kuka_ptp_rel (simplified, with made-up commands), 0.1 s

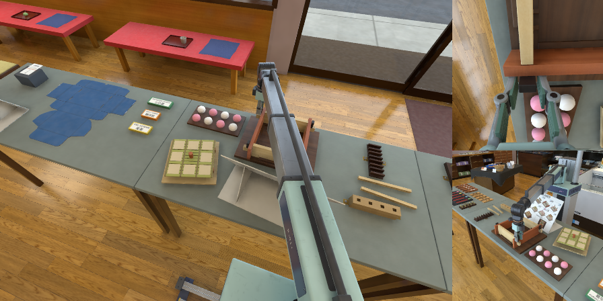R joints -20 86 229 226 0 -86 111, 907 317 103, 0 0 -100, -100 1 0, 29. Torso joints 703. Base. Camera 26 195 886, 57 20 -79, 33 -94 0

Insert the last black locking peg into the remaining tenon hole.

PTP_REL {A1 0.03, A2 0.71, A3 -0.1, A4 -0.2, A5 0.00, A6 -0.71, A7 -0.03}
